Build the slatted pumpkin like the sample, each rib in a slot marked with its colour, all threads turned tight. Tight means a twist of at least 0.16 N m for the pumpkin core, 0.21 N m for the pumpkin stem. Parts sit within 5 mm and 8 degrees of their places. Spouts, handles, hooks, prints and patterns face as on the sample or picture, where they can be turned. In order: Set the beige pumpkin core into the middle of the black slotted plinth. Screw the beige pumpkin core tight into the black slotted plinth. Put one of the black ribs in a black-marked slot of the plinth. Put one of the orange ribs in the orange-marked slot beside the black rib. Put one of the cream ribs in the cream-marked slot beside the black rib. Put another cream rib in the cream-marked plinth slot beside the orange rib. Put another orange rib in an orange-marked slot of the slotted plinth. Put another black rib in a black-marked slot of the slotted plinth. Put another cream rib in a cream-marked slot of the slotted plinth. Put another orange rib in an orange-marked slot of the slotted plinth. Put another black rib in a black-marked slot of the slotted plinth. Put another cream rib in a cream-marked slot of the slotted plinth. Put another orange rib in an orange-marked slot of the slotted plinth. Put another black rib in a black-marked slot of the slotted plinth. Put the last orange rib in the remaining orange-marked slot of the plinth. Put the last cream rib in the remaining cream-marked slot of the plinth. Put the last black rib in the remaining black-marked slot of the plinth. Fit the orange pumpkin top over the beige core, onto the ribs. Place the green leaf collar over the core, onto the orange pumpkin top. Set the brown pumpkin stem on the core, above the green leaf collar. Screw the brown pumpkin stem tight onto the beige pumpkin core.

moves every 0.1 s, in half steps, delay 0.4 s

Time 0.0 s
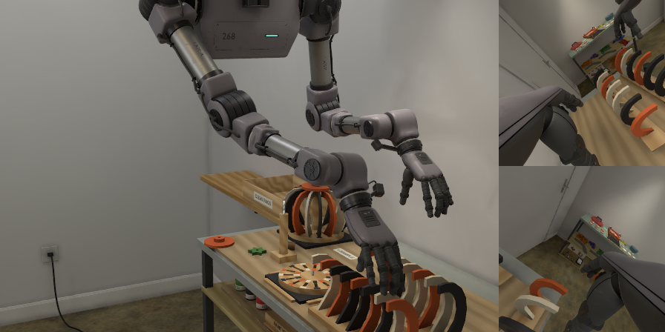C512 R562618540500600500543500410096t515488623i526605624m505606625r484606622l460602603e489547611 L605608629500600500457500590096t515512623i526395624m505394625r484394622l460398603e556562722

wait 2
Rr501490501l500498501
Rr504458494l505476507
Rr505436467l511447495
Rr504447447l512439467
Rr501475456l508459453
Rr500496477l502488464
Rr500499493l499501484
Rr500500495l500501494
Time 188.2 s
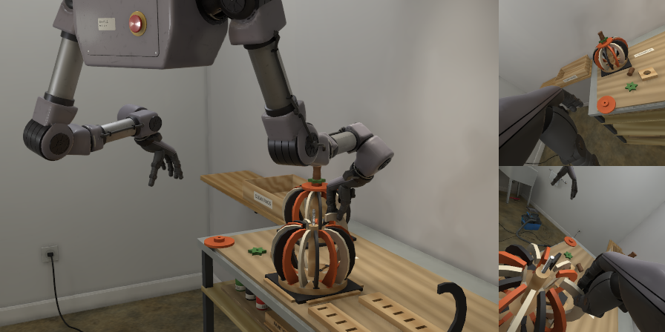C512 R558624661495600506444493583002t515539624i521555626m505555625r488543556l472540551e523560585 L436608708500600500442500419096t515512623i526395624m505394625r484394622l460398603e379562619

hold
R502500500500504500500
R502502500500508500500
hold
R500504500
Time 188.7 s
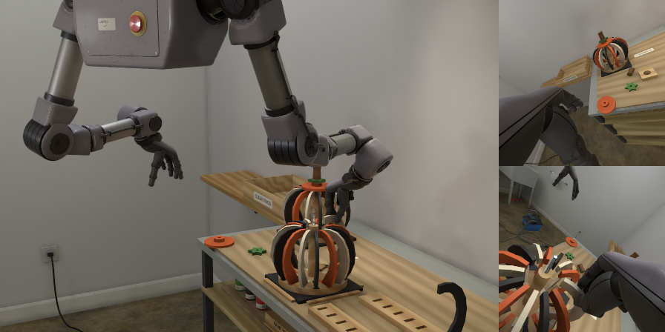C512 R558625661494600505444492582002t515539624i521555626m505555625r488543556l472540551e523560585 L436608708500600500442500419096t515512623i526395624m505394625r484394622l460398603e379562619

R500506500
R500508500
R500510500
R500510500
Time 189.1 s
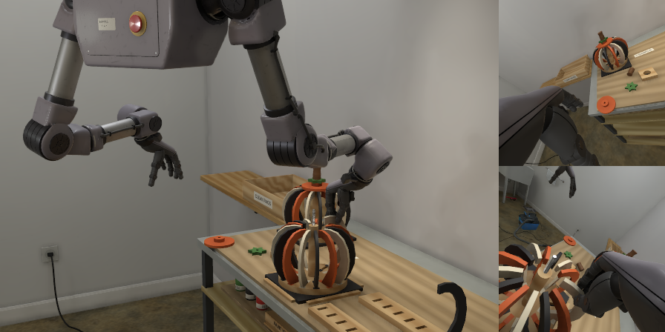C512 R558626661494600506447492584002t515539624i521555626m505555625r488543556l472540551e522560584 L436608708500600500442500419096t515512623i526395624m505394625r484394622l460398603e379562619

R498500498
hold
hold
hold
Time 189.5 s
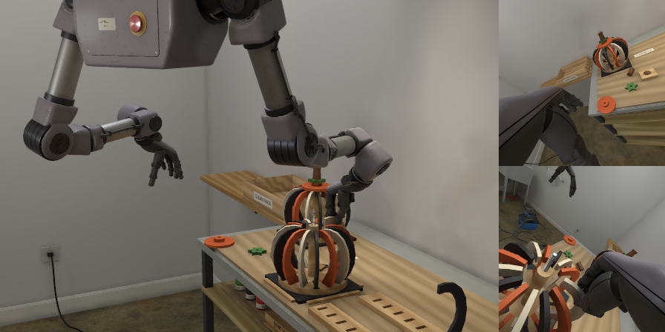C512 R559627661494600506447492584002t515539624i521555626m505555625r488543556l472540551e522560585 L436608708500600500442500419096t515512623i526395624m505394625r484394622l460398603e379562619

hold
hold
R500496500
R500494500
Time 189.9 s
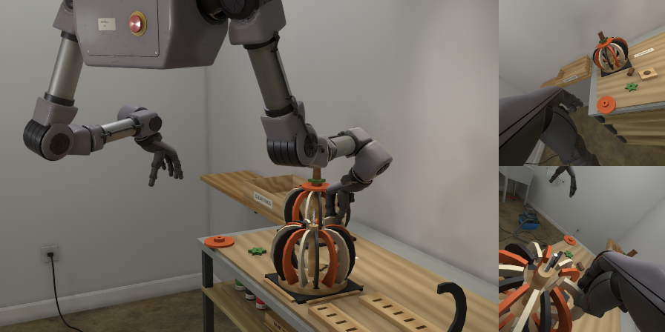C512 R558627661494600506447492584002t515539624i521555626m505555625r488543556l472540551e522560584 L436608708500600500442500419096t515512623i526395624m505394625r484394622l460398603e379562619

R500494500
R500496500
R500496500
hold
Rt507533483i498479490m500484490
hold
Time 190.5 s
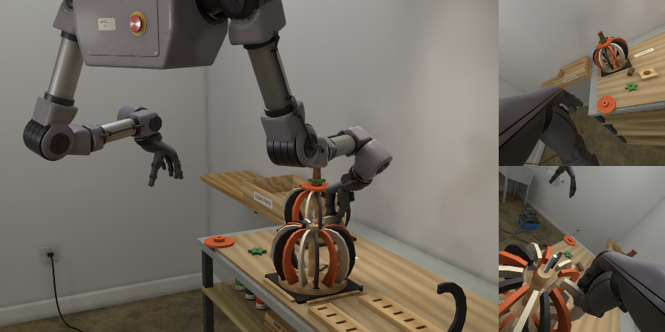C512 R558626661494600506447492584002t515539624i521555626m505555625r488543556l472540551e522560584 L436608708500600500442500419096t515512623i526395624m505394625r484394622l460398603e379562619

hold
R500502502
R498504502
R498508502
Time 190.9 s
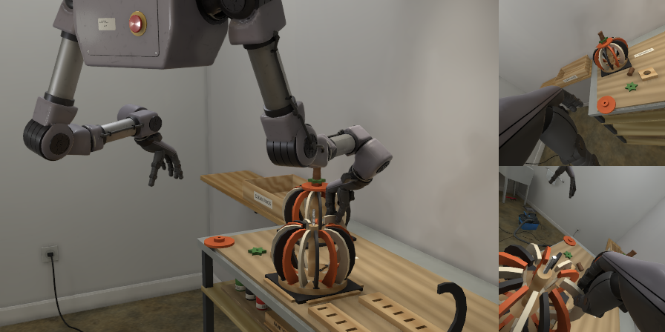C512 R558625661494600506447492584002t515539624i521555626m505555625r488543556l472540551e522560584 L436608708500600500442500419096t515512623i526395624m505394625r484394622l460398603e379562619

R498510500
R500510500
R500510500
R498500500
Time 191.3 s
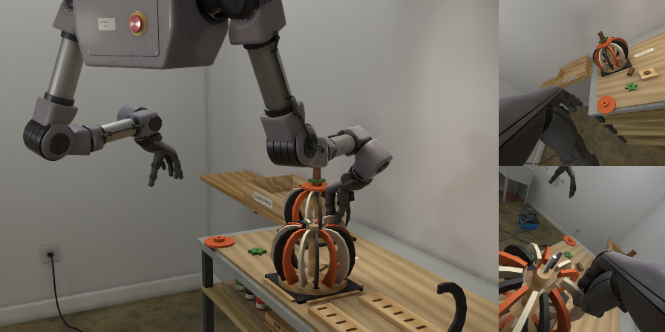C512 R558626661494600506447492584002t516539624i521555626m505555624r488543556l472540551e522560584 L436608708500600500442500419096t515512623i526395624m505394625r484394622l460398603e379562619

hold
R498500498
hold
hold
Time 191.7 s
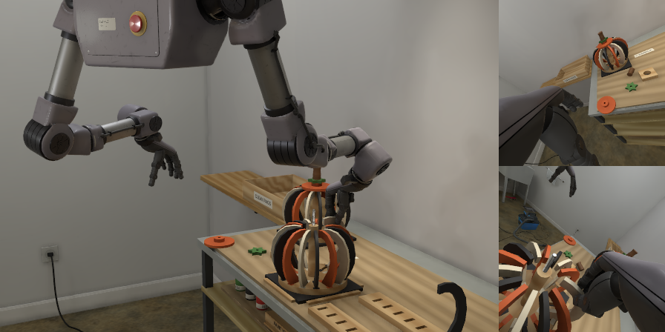C512 R558627662494600506447492584002t516539624i521555626m505555624r488543556l472540551e522560585 L436608708500600500442500419096t515512623i526395624m505394625r484394622l460398603e379562619

hold
R500498500t505533483i498478490m500485492
R500494500
R500494500
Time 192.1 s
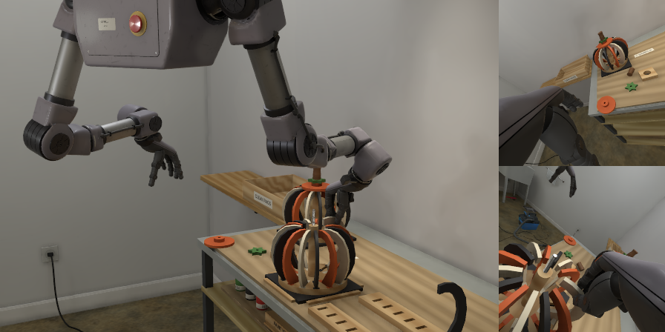C512 R558626661494600506447492584002t516539624i521555626m505555624r488543556l472540551e522560585 L436608708500600500442500419096t515512623i526395624m505394625r484394622l460398603e379562619

R500494500
hold
hold
hold
R500500498
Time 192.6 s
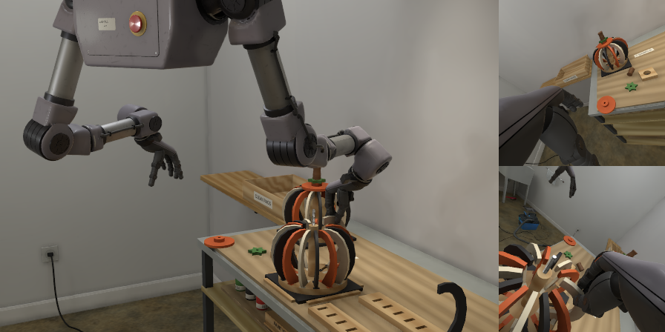C512 R558626661494600506447492584002t515539624i521555626m505555625r488543556l472540551e522560584 L436608708500600500442500419096t515512623i526395624m505394625r484394622l460398603e379562619

R500500496
R500502496
hold
R500504500
R500508500
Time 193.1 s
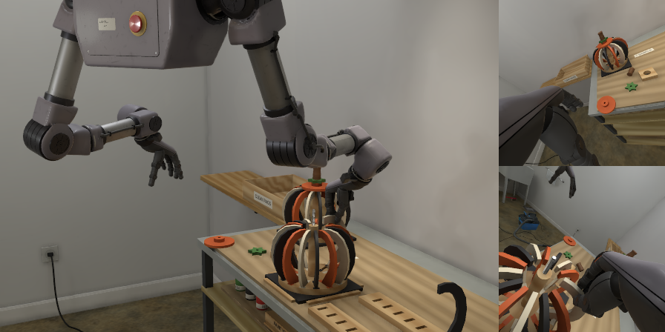C512 R558625661494600506447492584002t515539624i521555626m505555625r488543556l472540551e522560584 L436608708500600500442500419096t515512623i526395624m505394625r484394622l460398603e379562619

R500510500
R500510500
R500510500
R500510500
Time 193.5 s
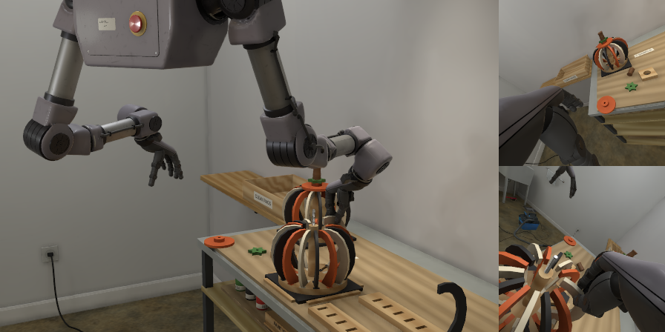C512 R558626661494600506447492584002t515539624i521555626m505555625r488543556l472540551e522560584 L436608708500600500442500419096t515512623i526395624m505394625r484394622l460398603e379562619

R500510500
R500508500
R500506500t502518493i499489495m500492496
R500506500t500499500i500499500m500499500
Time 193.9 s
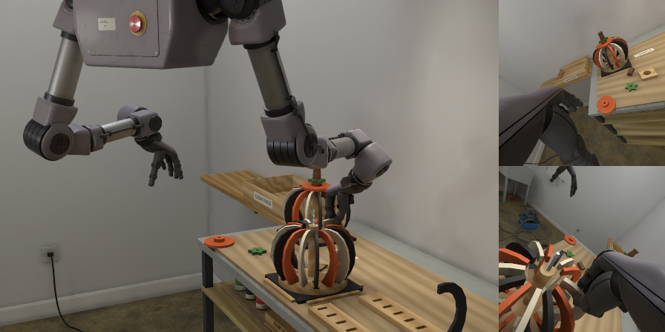C512 R558628661494600506447492584002t515539624i521555626m505555625r488543556l472540551e522560584 L436608708500600500442500419096t515512623i526395624m505394625r484394622l460398603e379562619

R498504502i500501500m500501500
hold
R498500502t500501500i500501500m500501500
Rt500500499i500501500m500501500
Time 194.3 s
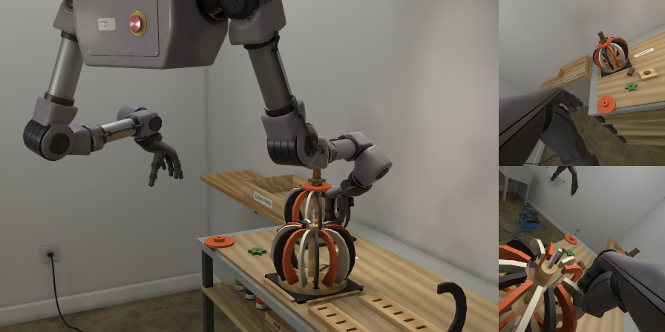C512 R558630661494600506447492584002t515538624i521556626m505555625r488543556l472540551e523560585 L436608708500600500442500419096t515512623i526395624m505394625r484394622l460398603e379562619

Rt500496499i500505499m500505499
Rt500495499i501505499m500506499r500498505l500499504
Rt500496500i500504499m500504500r500497506l501497505
Rt500499501i500501500m500501501r500497507l501498506
